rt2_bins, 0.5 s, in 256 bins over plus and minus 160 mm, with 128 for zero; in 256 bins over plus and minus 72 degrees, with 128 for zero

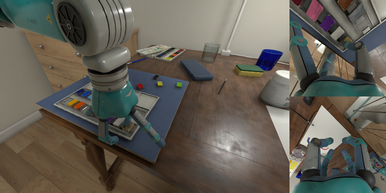R 335 -271 209, 1 1 -100, 0 100 1, 34, tips 0 -24 123, 24 0 123, 0 24 123, -24 0 123. L 287 178 36, 3 -1 -100, 100 5 3, 33, tips 0 23 123, 96 0 109, 0 -24 123, -96 0 109. Base. Head 29 37. Camera 152 42 267, 70 39 -60, 48 -87 0

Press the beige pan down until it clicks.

0 128 128 128 128 128 128 187 128 128 128 128 128 128 128 128 128 128 128 128 146 129 132 128 128 128 181 128 119 125 128 128 128 128 128 128 128 128 128 128 128 128 128 128
